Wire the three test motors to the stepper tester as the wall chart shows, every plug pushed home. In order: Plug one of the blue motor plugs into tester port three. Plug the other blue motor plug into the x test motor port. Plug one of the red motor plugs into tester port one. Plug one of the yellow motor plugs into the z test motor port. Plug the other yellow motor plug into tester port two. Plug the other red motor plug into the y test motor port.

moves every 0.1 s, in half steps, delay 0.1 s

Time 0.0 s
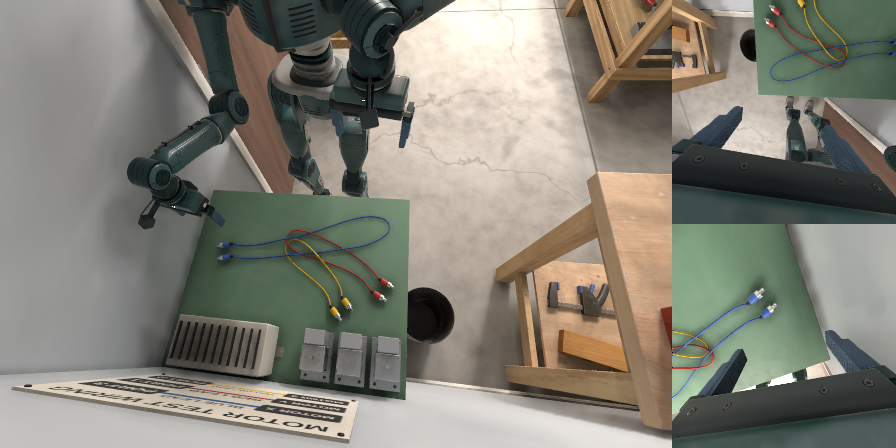C566 R390679335499600500405499530110e412651401 L505619344500600500405501531110e567559385

hold
B500501502
B501505506
B502510512
B504515519
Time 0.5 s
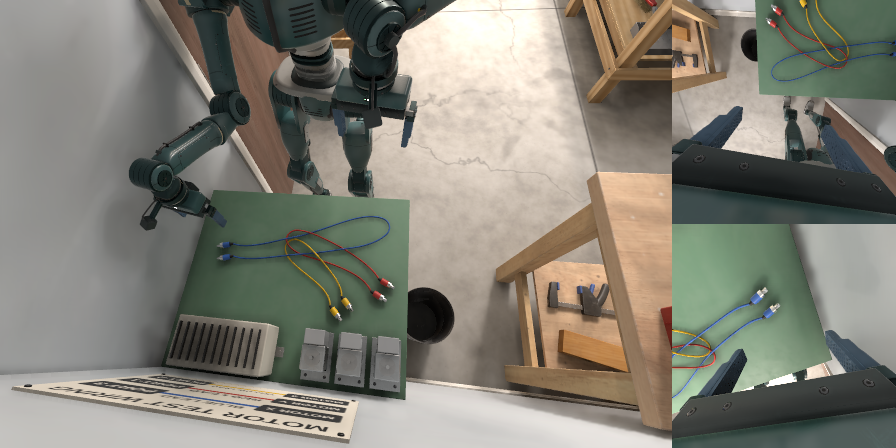C566 R392679333500600500404500529110e413652401 L506619344501600499405501530110e568559386

B505520525
B505525531
B505529535
B506532539
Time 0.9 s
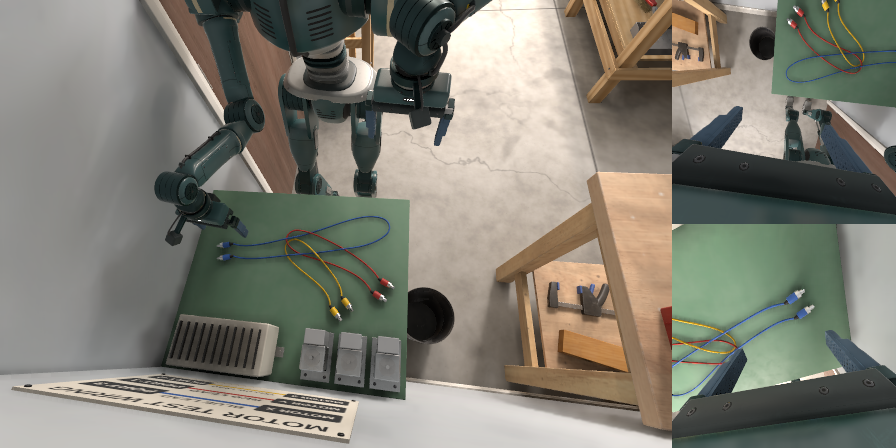C566 R410679324500600500402500522110e424651393 L523619343501600500402501522110e579559389

B507534542
B507536545
B507537547
B507539549
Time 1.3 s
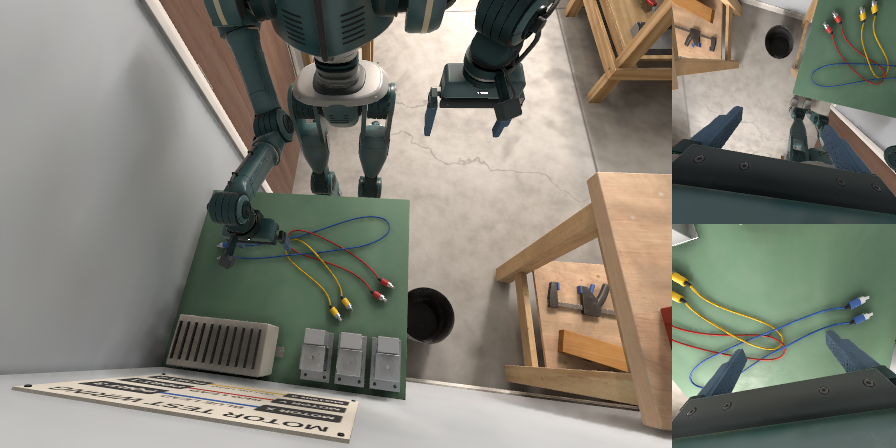C566 R440679311499600500400499510110e444651382 L550619344501600500400501510110e599559397

B507539549
B507538547
B507537546
B507535543
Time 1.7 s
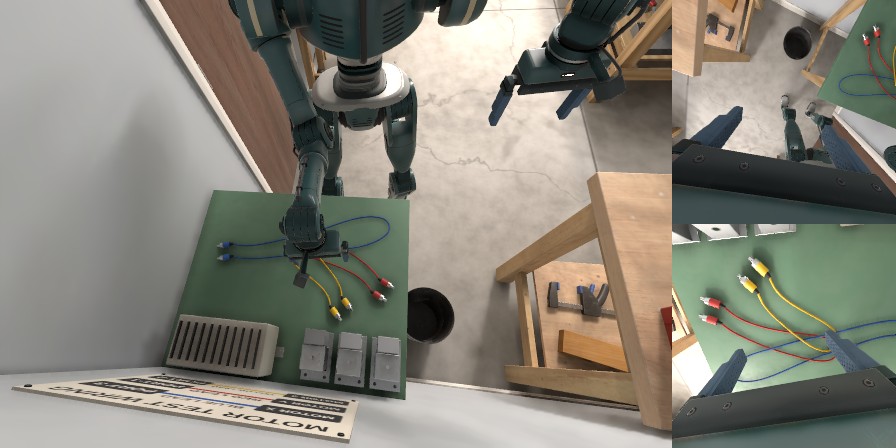C566 R475679302499600500400499495110e470651373 L580619350500600500400500496110e621559409

B507532540
B506529537
B505525532
B504521526
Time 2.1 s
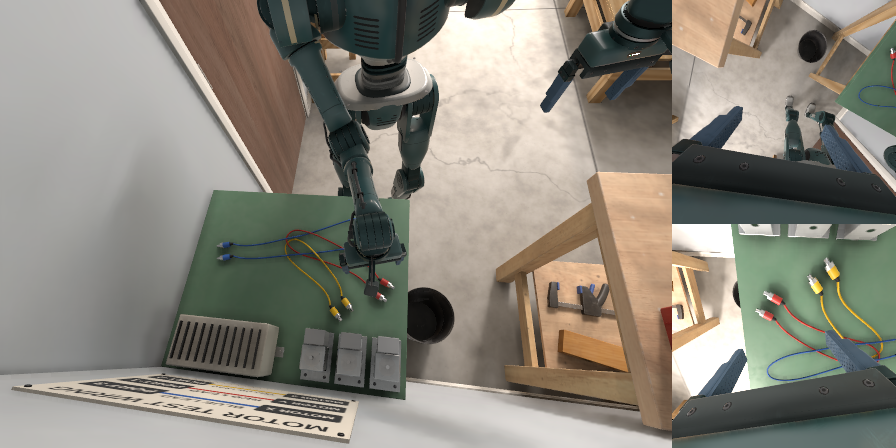C566 R502679298499600500401499485110e492651368 L600619357500600500401500485110e638559421

B503516520
B503511514
B502506508
hold
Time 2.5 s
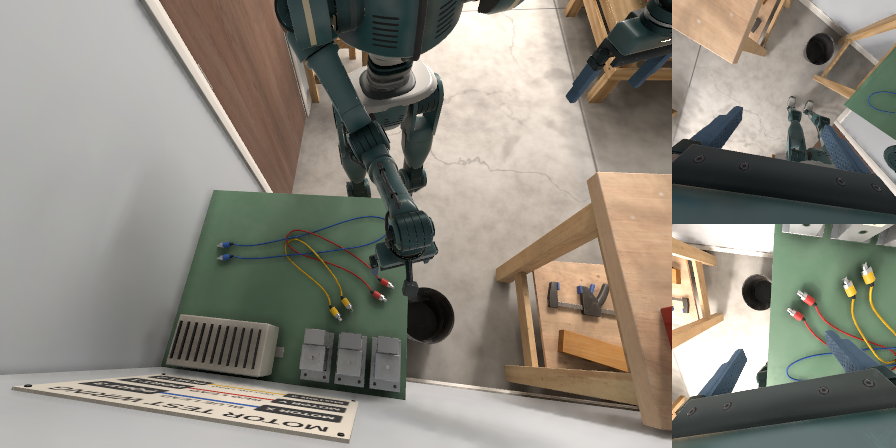C566 R518679297499600500402499479110e504651366 L613619362500600500402500479110e646559429

hold
hold
hold
hold
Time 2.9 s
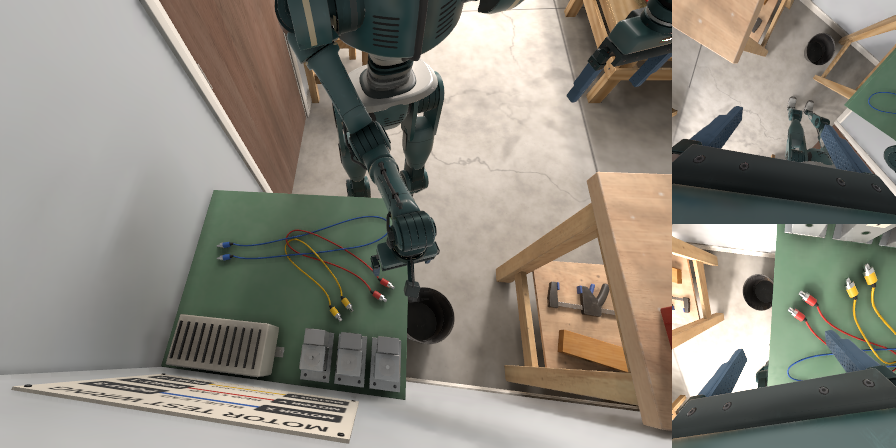C566 R519679297500600500402500478110e505651366 L613619363501600500402501479110e646559429

R488500493500506500500
R473500483498514499493
R449502468496526499500
R428504461496536499487
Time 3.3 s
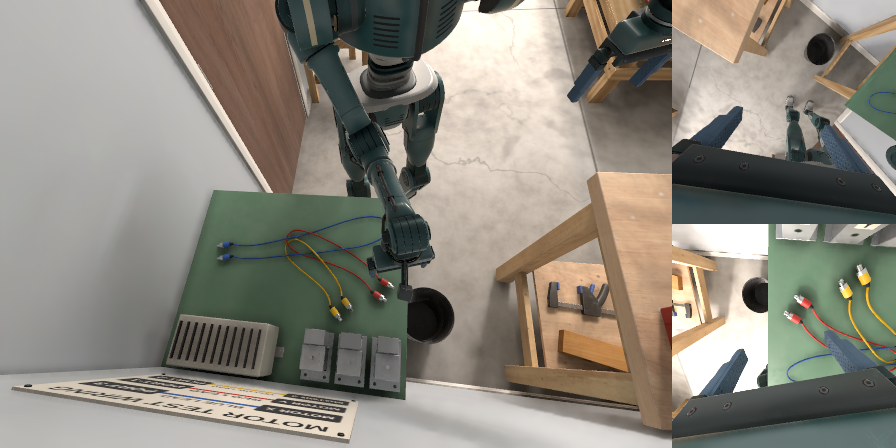C566 R516679296500600499401500483107e504651365 L613619363501600500402501479110e646559429

R407504461493548499500
R391502471492558501491
R383504493490564502500
R381504515492566504491
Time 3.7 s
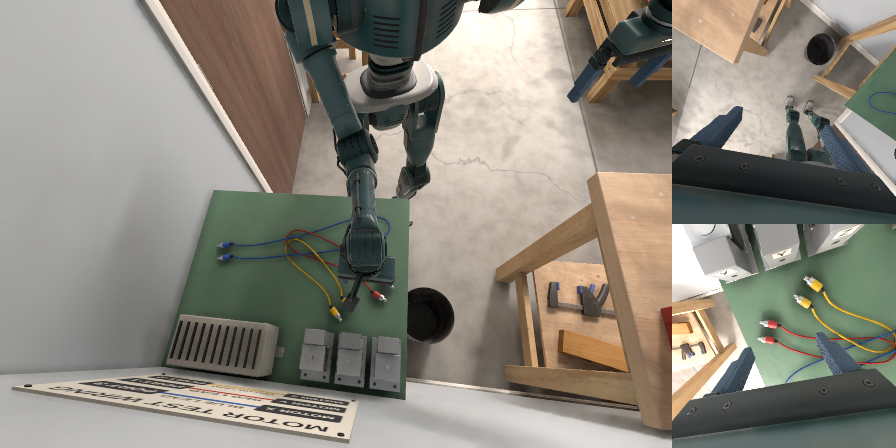C566 R495680288499600494402500521086e497652362 L613619362501600500402501479110e646559429

R378504531493568505500
R378504536492568506490
R376504539492570506500
R374504541494570508490
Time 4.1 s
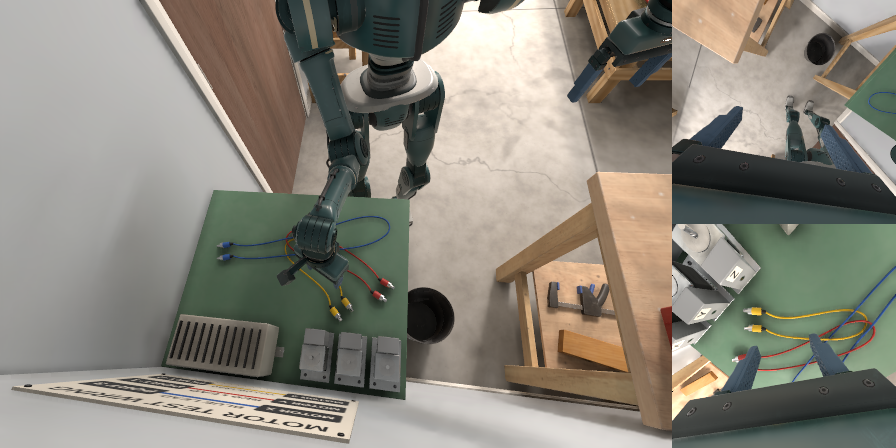C566 R470680294492599490424500565067e491658365 L613619363501600500402500479110e646559429

R374504541495568509500
R377504541497568510491e483504499
R376504542497570510500e499490486
R377502541498568512490e503478474
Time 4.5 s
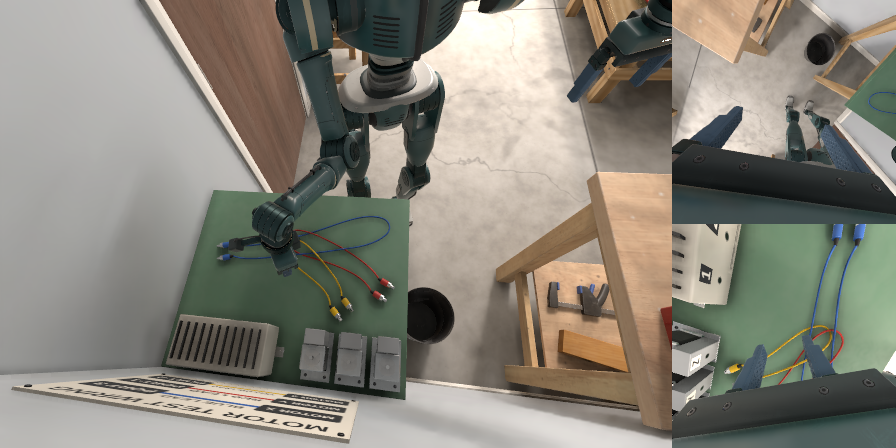C566 R444681303482598493465500594050e486661367 L613619363501600500402501479110e646559429

R379504542501568511500e490476468
R380504543501568511492e477474465
R389502540501568511500e462478468
R401500537502568510497
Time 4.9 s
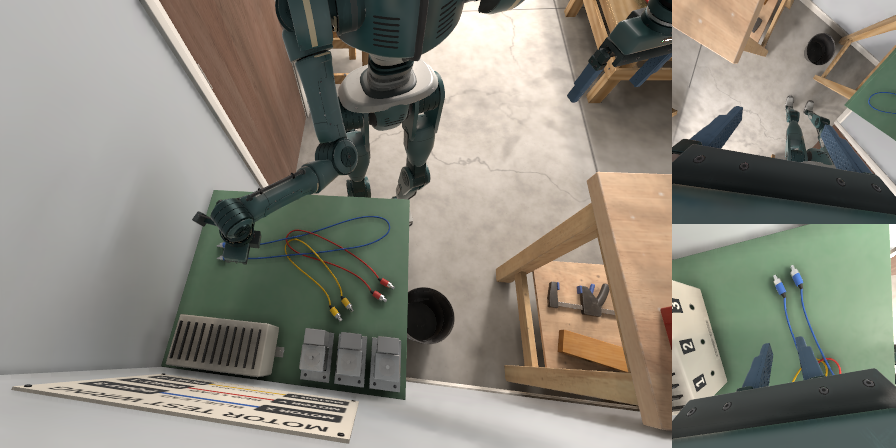C566 R418682312474596504515500599033e484657361 L613619362501600500402501479110e646559429

R426500529504566508500
R449502520504560508500
R477500509504542508500
R492498504503528505500e499484486
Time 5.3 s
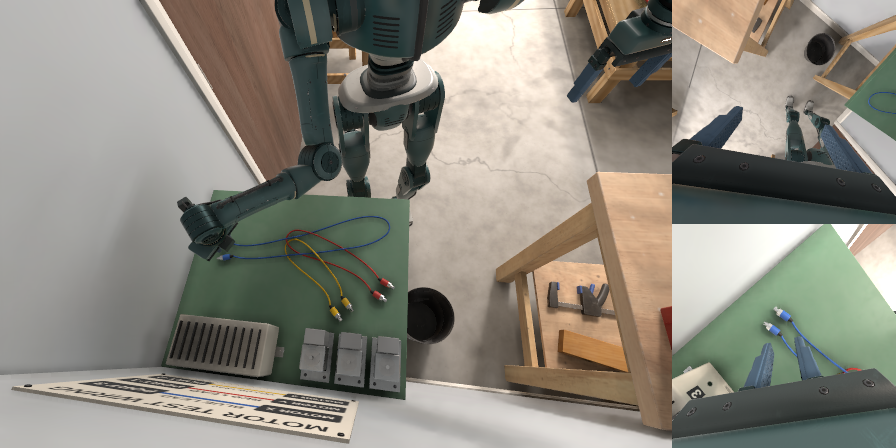C566 R404682318473595518557500582030e474652356 L613619363501600500402501479110e646559429

R502500501502514501500e506488490
hold
R500500500
hold
hold
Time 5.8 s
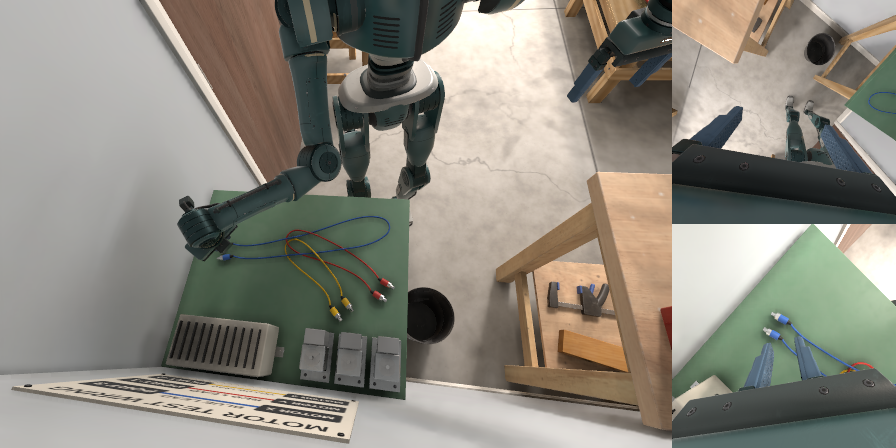C566 R404682318474594522564500577030e474650353 L613619363501600500402501479110e646559429

R499502502500492500500
R496504505499484502500
R491510511499470502500
R490514515500458500500
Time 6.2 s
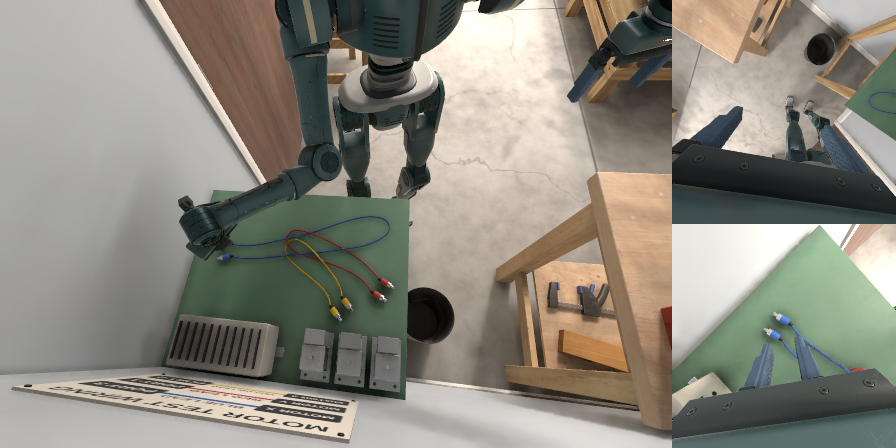C566 R404682319473594520559500580030e475651354 L613619362501600500402501479110e646559429

R486518520500444500500
R485522521500434500500
R486528520500436500500
R489534517500442500500
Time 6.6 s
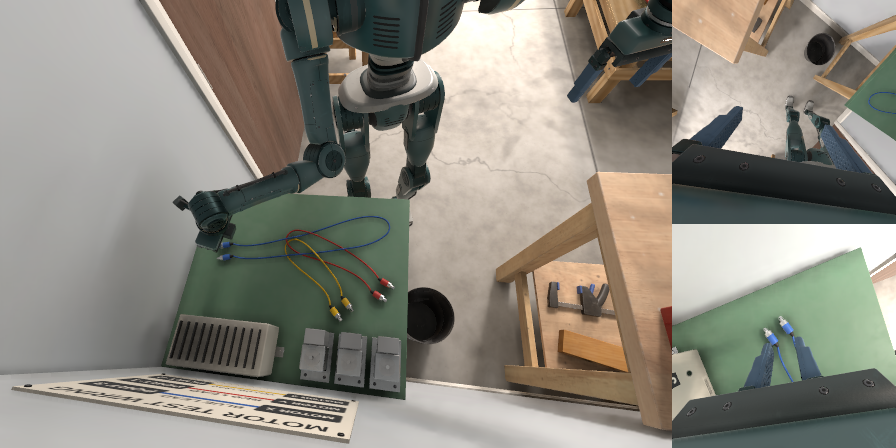C566 R401686322467594508525501597030e476659362 L613619363501600500402501479110e646559429

R493538512500452500500
R496536507500466500500
R497528503500480500500
R500520500500488500500
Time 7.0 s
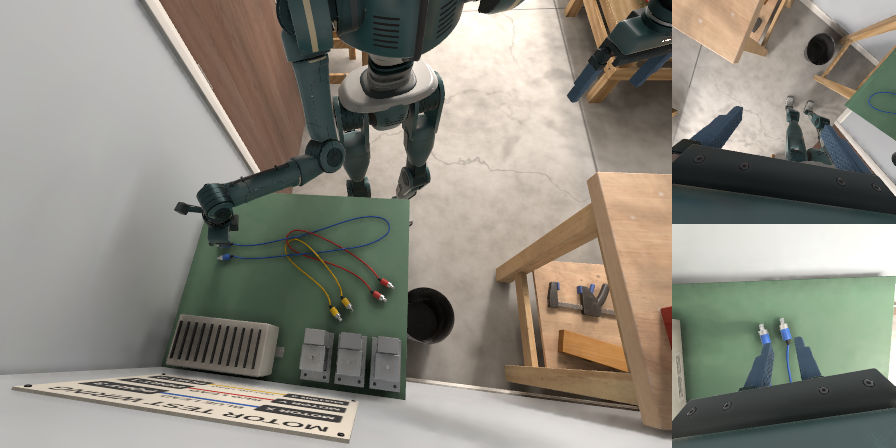C566 R399694325466594496488501599030e476665370 L613619363501600500402501479110e646559429

R500510500
R500504500
hold
hold
R497510500
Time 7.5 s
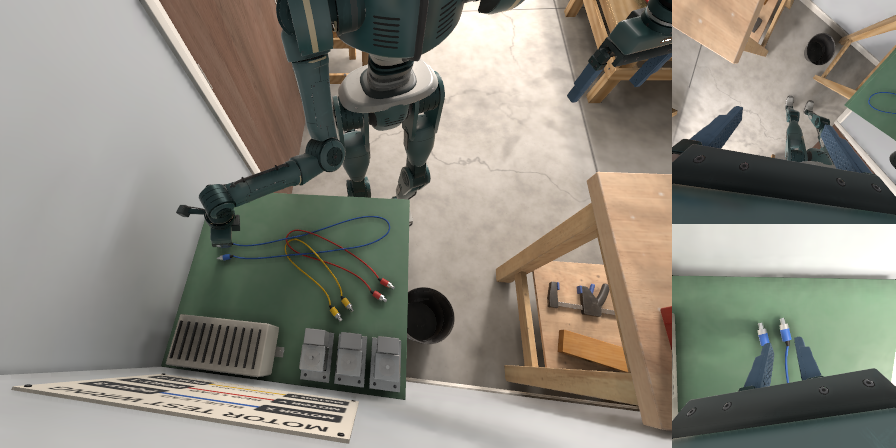C566 R399696325466594494485500599030e475666372 L613619363501600500402501479110e646559429

R494520500502500501500
R490534502503498500500
R489540504
R490538502
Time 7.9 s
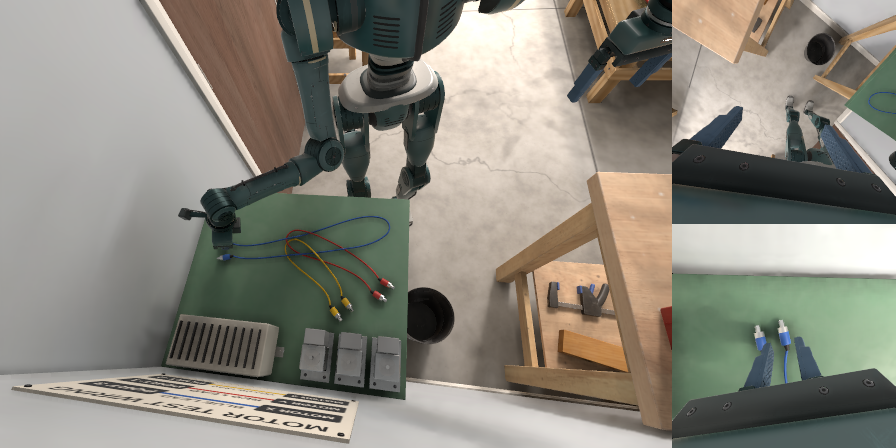C566 R398701325466594495484499599030e475667373 L613619363501600500402501479110e646559429

R494532500
R497522500
R498514499
hold
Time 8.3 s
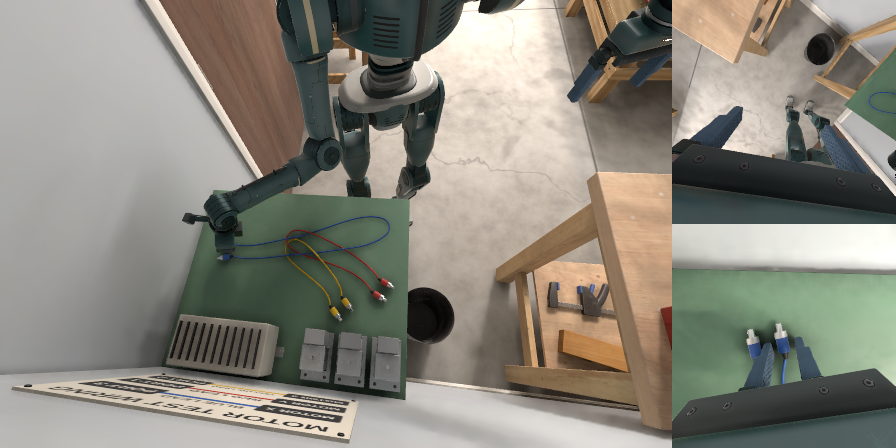C566 R397707325466594495484499599030e474668374 L613619363501600500402501479110e646559429

hold
R500500500500500500470
hold
hold
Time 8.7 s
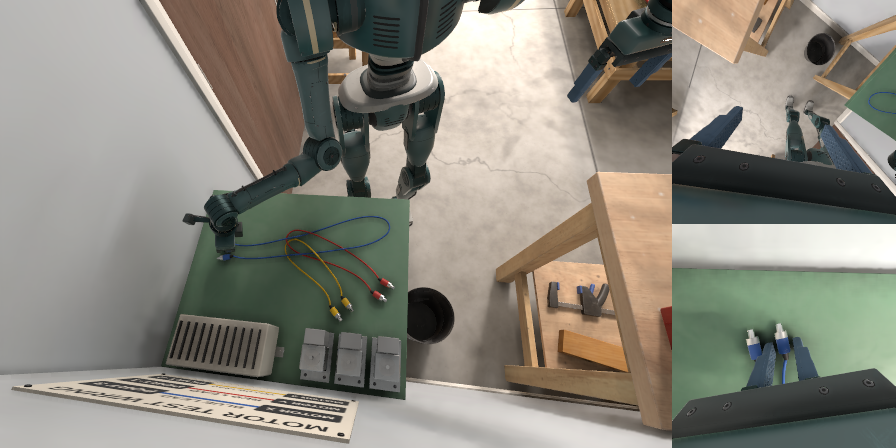C566 R396707325466594495484499599021e473668374 L613619363501600500402501479110e646559429

hold
hold
hold
R500490500
R500478500
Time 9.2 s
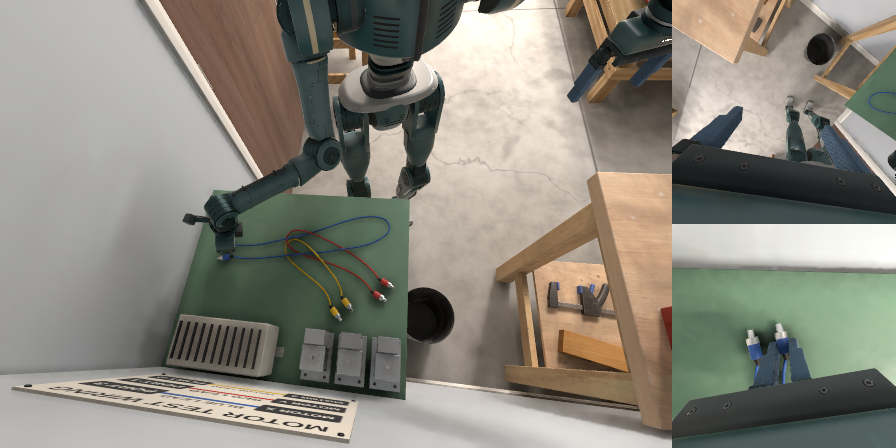C566 R396707325466594495484499599015e473668374 L613619363501600500402501479110e646559429

R500462497500496500500
R501452493500492500500
R501450483500480500500
R500454469500466500500
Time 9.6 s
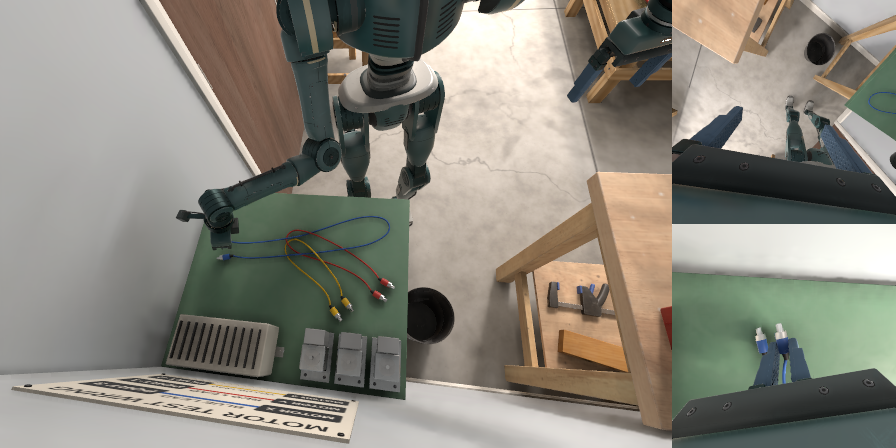C566 R397699324467594494480499598015e473667373 L613619363501600500402501479110e646559429

R500468453498450499500
R502484442500438497500
R504496436501430498500
R506498434500424500500
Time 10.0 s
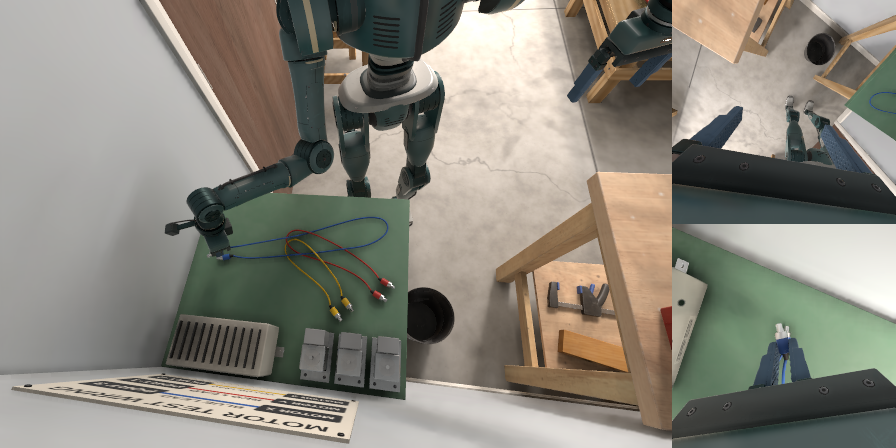C566 R397693314472594482445499583015e468666371 L613619363501600500402501479110e646559429

R506500434498426499500
R506502437498428499500
R503506443500438500500
R503510450500448500500
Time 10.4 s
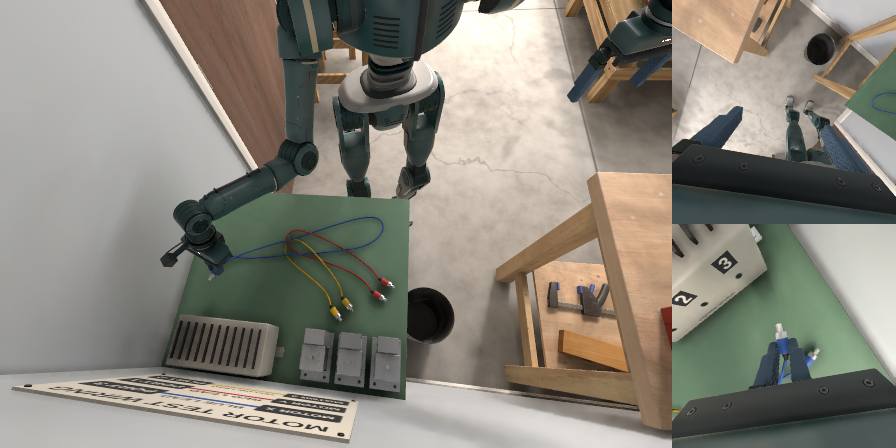C566 R398694301485595471410499544015e458663369 L613619363501600500402501479110e646559429

R501514459498462499500
R500518466498472499500
R499520473500480500500
R500518479500486500500
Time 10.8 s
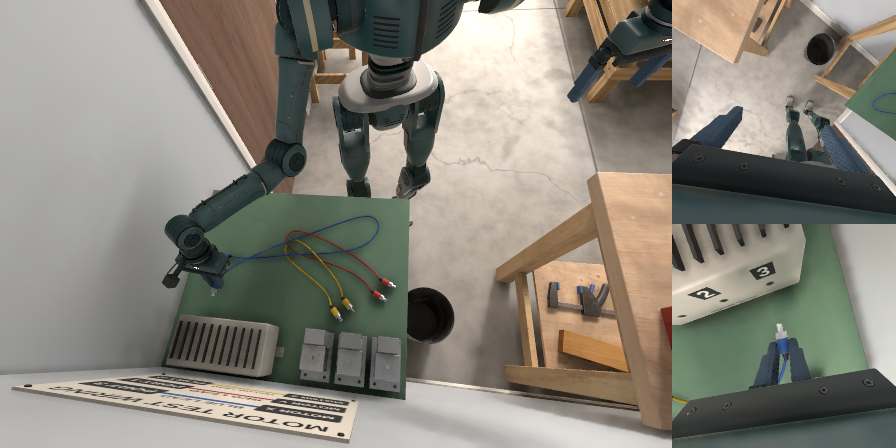C566 R398697293494595469402500519015e451659366 L613619363501600500402501479110e646559429

R500512484500490500500
R499508492
R498504496500498500500
hold
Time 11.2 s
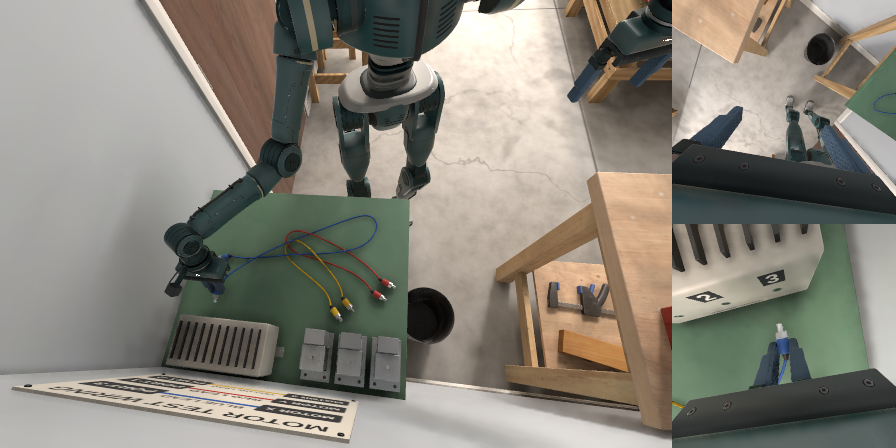C566 R398699290496595468401500513015e449657364 L613619363501600500402501479110e646559429

hold
hold
hold
hold
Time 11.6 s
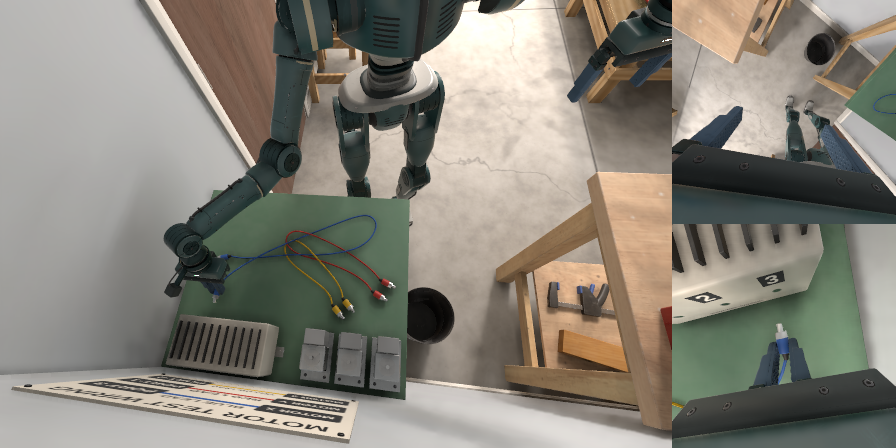C566 R398700290496595468401500513015e449657364 L613619363501600500402501479110e646559429

R498498493
R496498483500498500500
R492498475
R489498473502498501500
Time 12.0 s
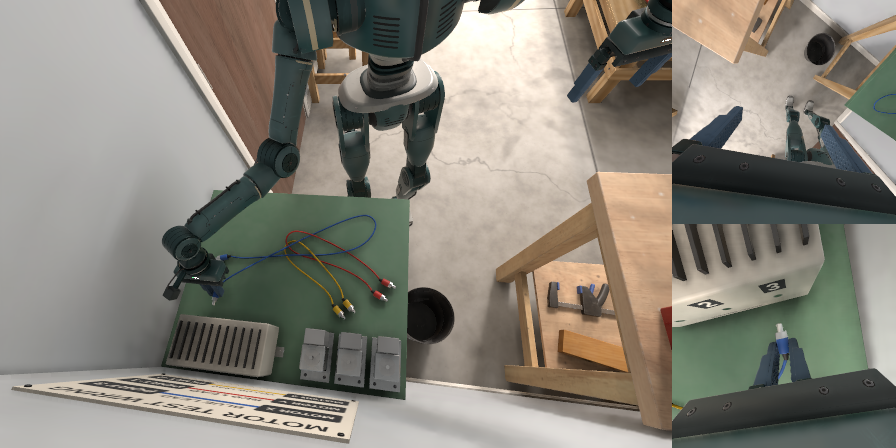C566 R397699288496595468401500512015e448656363 L613619363501600500402501479110e646559429

R488498471
R491498474503498500500
R492498478
R494498482
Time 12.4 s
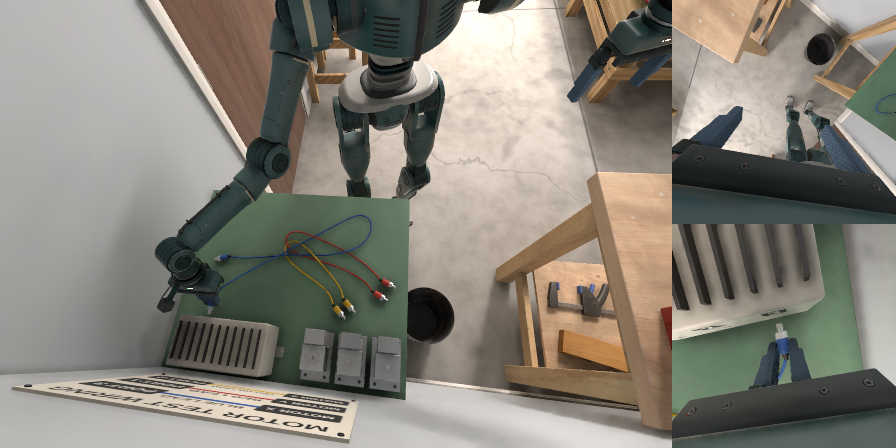C566 R395699282496595470401500511015e444649358 L613619363501600500402501479110e646559429

R497500485
R499500489
R499498486
R498498480
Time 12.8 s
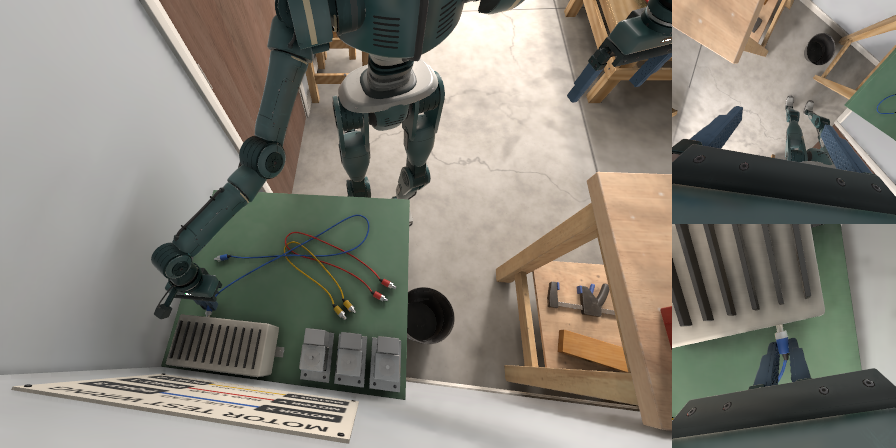C566 R395699279496595470401500511015e442645356 L613619363501600500402501479110e646559429

R498496477
R496496476
R498500475
R498502480
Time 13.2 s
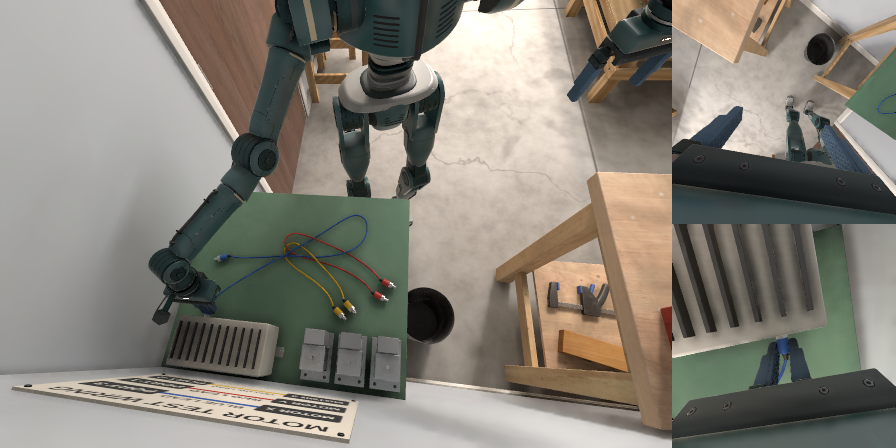C566 R394699277497596472401500511015e439640354 L613619363501600500402500479110e646559429

R498502480
R497500482
R499498492
R500498503
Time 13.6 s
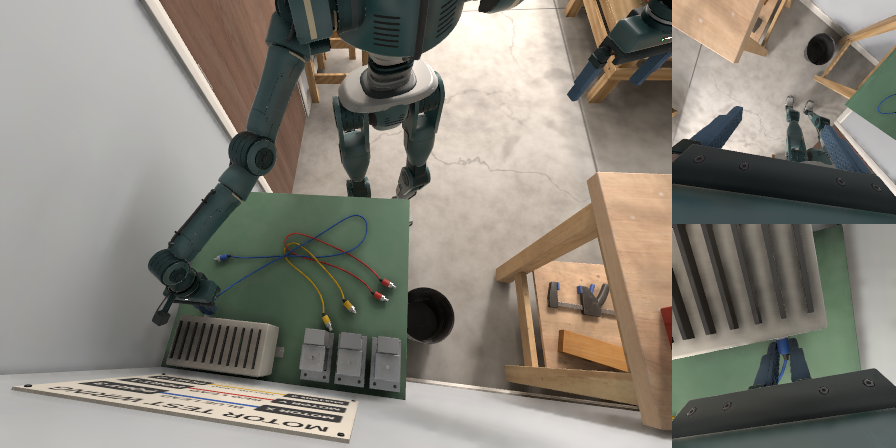C566 R394699277497596472401500511015e438638353 L614619363501600500402500479110e646559429

R502498504
hold
hold
hold
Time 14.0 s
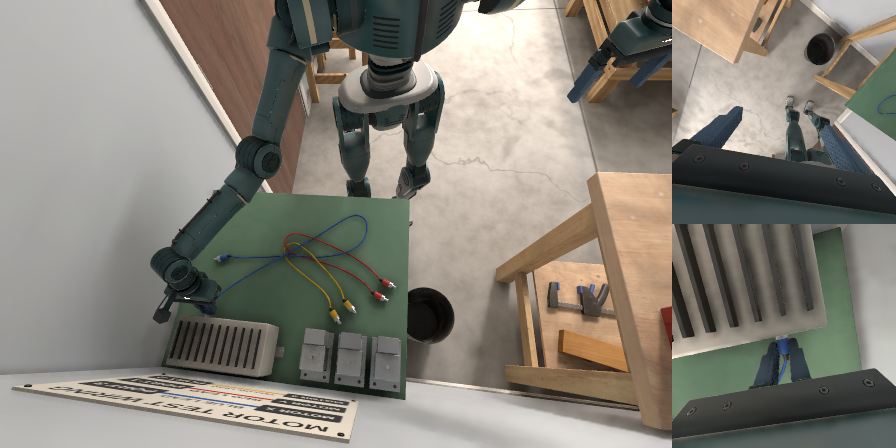C566 R394699277496595470401499511015e440642355 L613619362501600500402501479110e646559429

hold
hold
hold
hold
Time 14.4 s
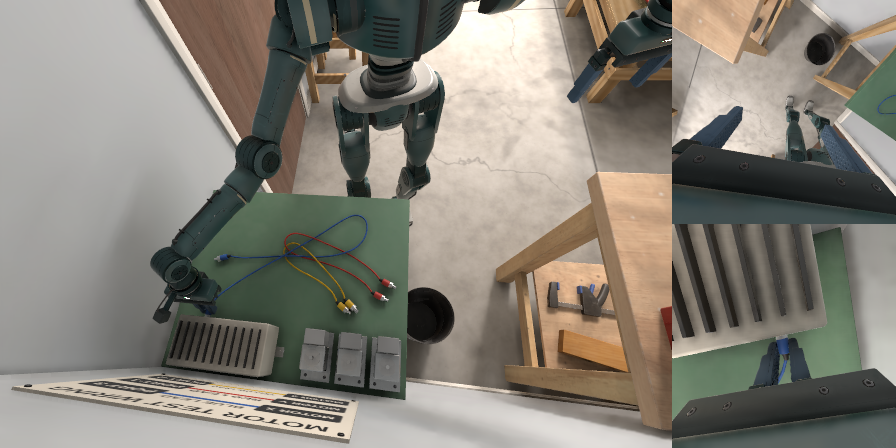C566 R394700277496595470401500511015e440642355 L613619362501600500402501479110e646559429

hold
hold
hold
hold
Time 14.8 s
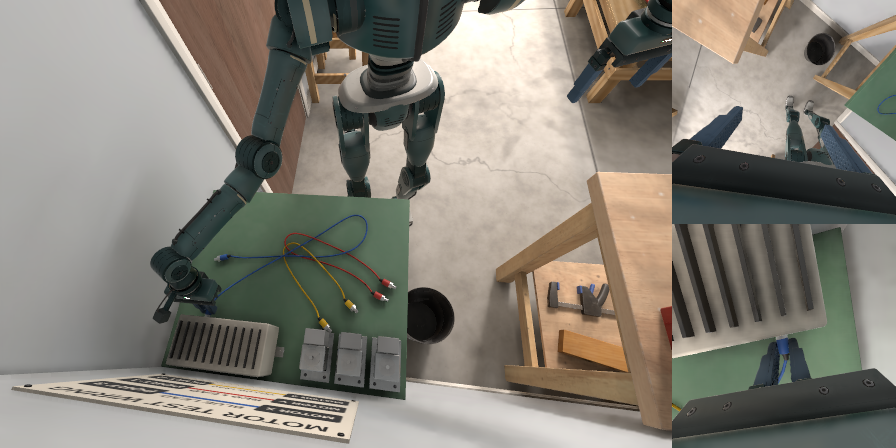C566 R394700277496595470401500511015e440642355 L613619362501600500402501479110e646559429

hold
hold
hold
hold
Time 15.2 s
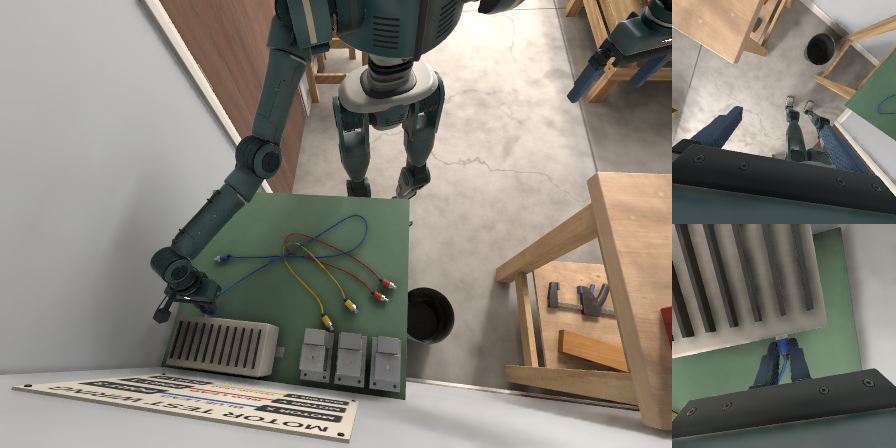C566 R394700277496595470401500511015e440642355 L613619362501600500402501479110e646559429

hold
hold
hold
hold
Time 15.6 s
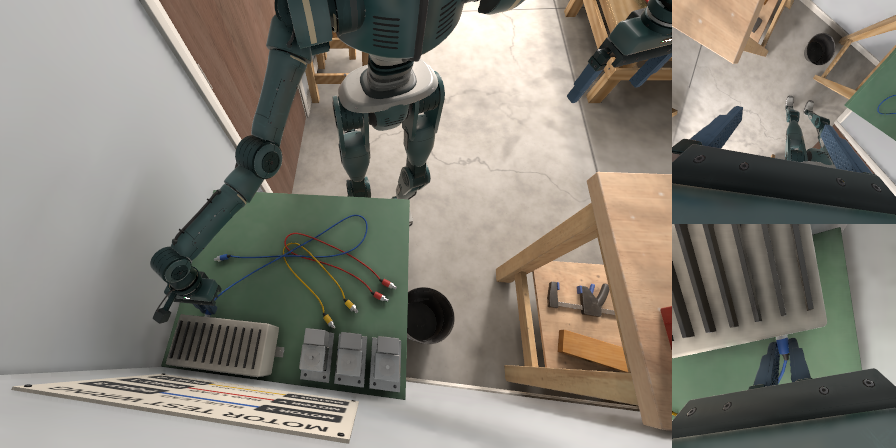C566 R394700277496595470401500511015e440642355 L613619362501600500402501479110e646559429

hold
hold
hold
hold
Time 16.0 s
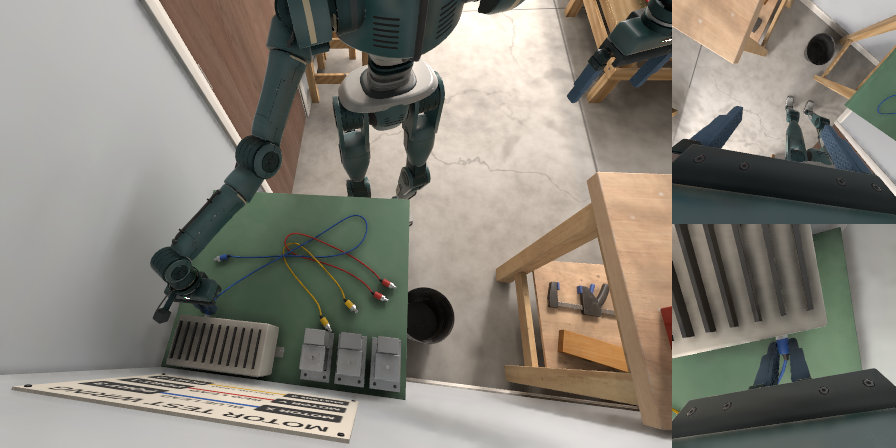C566 R394700277496595470401500511015e440642355 L613619362501600500402501479110e646559429

hold
hold
hold
hold
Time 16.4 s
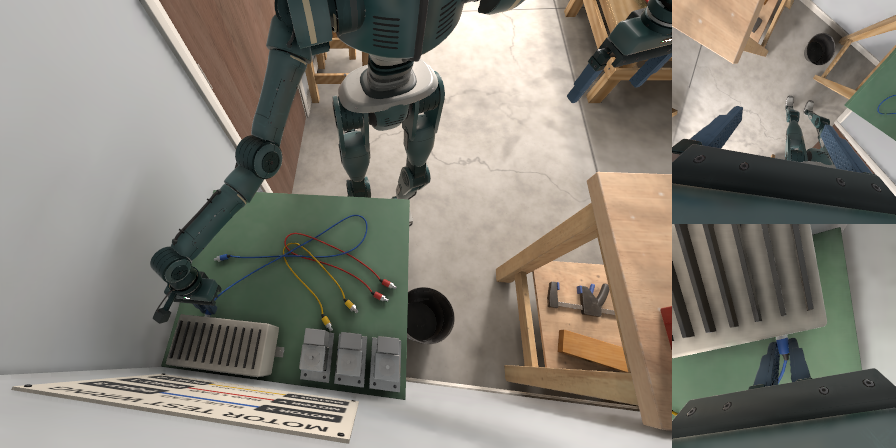C566 R394700277496595470401500511015e440642355 L613619362501600500402501479110e646559429

hold
hold
hold
hold
